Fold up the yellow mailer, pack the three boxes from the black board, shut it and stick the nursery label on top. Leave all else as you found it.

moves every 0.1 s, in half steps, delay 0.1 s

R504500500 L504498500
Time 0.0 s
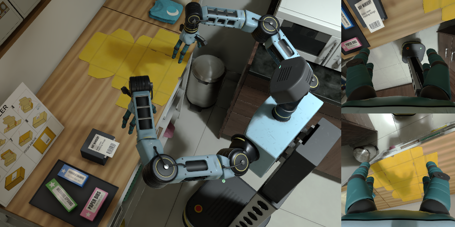C559 R540810519500600500432500426112t519434631i519566631m481566631r481434631e616765515 L491811430500600500568500574112t519566631i519434631m481434631r481566631e511767357

B502497503
B509489512
B517479524
L501500508 B526470535
R502502510 B533462543
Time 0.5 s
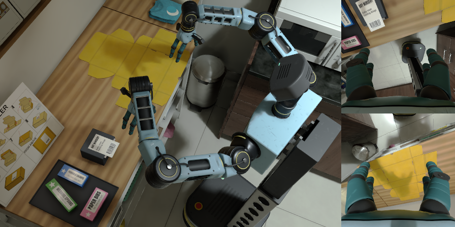C559 R532810525500600500438500421112t519434631i519566631m481566631r481434631e609766524 L490811432500600500562500579112t519566631i519434631m481434631r481566631e515767360

B538456550
B540453554
B542452555
B541454553
B537458549
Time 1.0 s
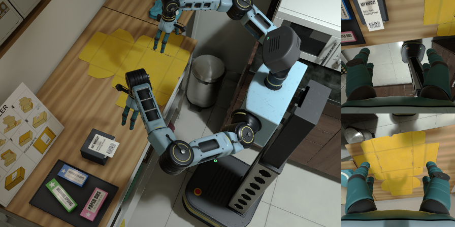C559 R512810536500600500453500412112t519434631i519566631m481566631r481434631e586765551 L488811437500600500547500588112t519566631i519434631m481434631r481566631e525767371

B531464542
B524471533
B515481521
B507492510
hold
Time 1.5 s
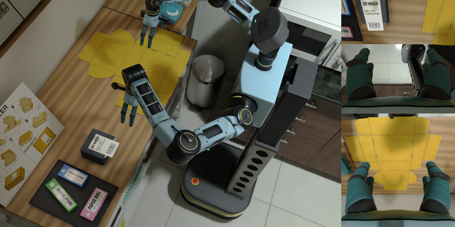C559 R499810541500600500463500407112t519434631i519566631m481566631r481434631e572765563 L486811440500600500537500593112t519566631i519434631m481434631r481566631e531767377

hold
hold
hold
hold
hold
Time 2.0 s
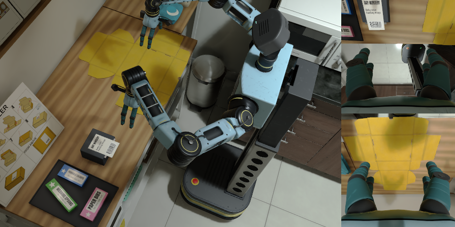C559 R499810540500600500463500407112t519434631i519566631m481566631r481434631e572765563 L485811439500600500537500593112t519566631i519434631m481434631r481566631e530767378

hold
hold
E493502
E472507
E446514
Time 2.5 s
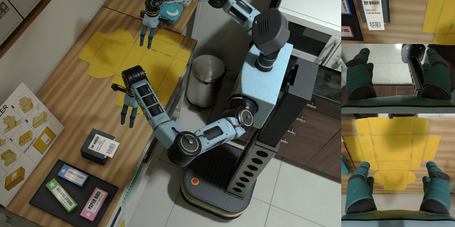C559 R499810540500600500463500407112t519434631i519566631m481566631r481434631e572765563 L485811439500600500537500593112t519566631i519434631m481434631r481566631e530767378

E430518
E436517
hold
hold
hold
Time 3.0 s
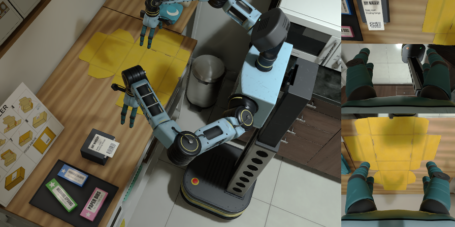C559 R499810540500600500463500407112t519434631i519566631m481566631r481434631e572765563 L486811439500600500537500593112t519566631i519434631m481434631r481566631e530767378

hold
hold
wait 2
R505518533501472504500t500509500i500491500m500491500r500509500 L490518528501500504500t500490500i500510500m500510500r500490500
R505536565503442507500t500512500i500488500m500488500r500512500 L477536555503500507500t500488500i500512500m500512500r500488500
R505552593506418510500t500511500i500489500m500489500r500511500 L467550578504500511500t500489500i500511500m500511500r500489500
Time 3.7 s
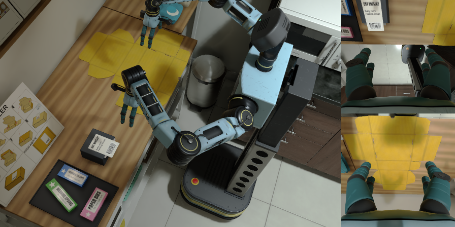C559 R499812543499600501474501403101t519442632i519559632m481559632r481441632e573767565 L484813442499600501537500593101t519558631i519441632m481441632r481559632e529767380

R504560602508410510500t500511499i500490499m500490499r500510499 L464556588505500513500t500489500i500511500m500511500r500489500
R504560602510408509500t500511500i500489500m500489500r500511500 L463558586505500513500t500489500i500511500m500511500r500489500
R506558597512406508500t500511500i500489500m500489500r500511500 L464558581505500513500t500489500i500511500m500511500r500489500
R507558592514406509500t500512500i500488500m500488500r500511500 L465558579506500515500t500489500i500511500m500511500r500489500
R506558590514406509500t500512500i500489500m500489500r500511500 L464558577506500515500t500489500i500511500m500511500r500489500
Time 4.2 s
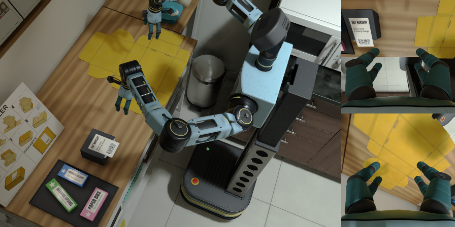C559 R499824563491600504537507407068t519459631i519543631m481543631r481457631e580773576 L476824459491600503537500593069t519541631i519457631m481457631r481543631e522768392

R505558588516406509500t500512500i500489500m500489500r500511500 L466558576506500515500t500489500i500511500m500511500r500489500
R505560588518408508500t500511500i500489500m500489500r500511500 L468560575508500514500t500488500i500511500m500511500r500489500
R504558585520408507500t500505500i500489500m500489500r500511500 L469560573508500514500t500495500i500511500m500511500r500489500e480516562
R505558582522408506500t500504500i500495500m500495500r500505500 L469560568508500514500t500495500i500505500m500505500r500495500
R505558578524408506500 L470558566506500515500i500502499m500502499r500498499
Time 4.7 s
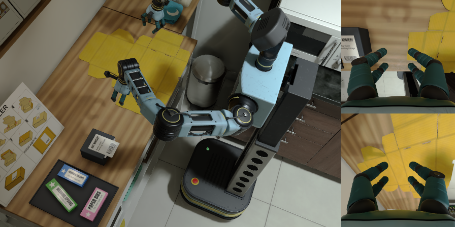C559 R499837583482598507587519455039t519473631i519528632m481528632r481471632e586780582 L468838475482598507537500593040t519527632i519471632m481471632r481529632e517772404

R505558576526408505500t500506498i500494498m500494498r500506498 L471558563506500515500t500494498i500506498m500506498r500494498
R506560573526408505500t500501500i500498500m500498500r500503500 L473558561506500515500t500499500i500502500m500502500r500497500
R504558569527408504500t500499500r500502500 L474558558506500515500t500501500
R503558568530410505500 L475560555506500515500
R504558563532410504500 L476560553506502515500
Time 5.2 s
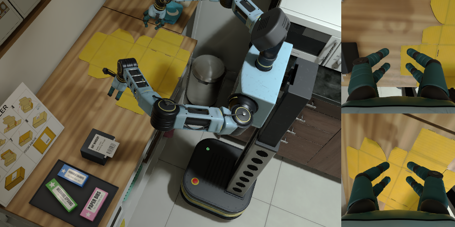C559 R500848596475596510596524513036t519474631i519526631m481526631r481474631e590786586 L462848486474596510537501593036t519526631i519474631m481474631r481526631e514777416

R504558559534412504500 L477558550508500514500
R505558556533412502500 L478558548508500514500
R503558551535412501500e500524500 L480558542508500514500
R503558546537412500500 L483560539505500513500
R504558542539412500500 L486560534505500513500
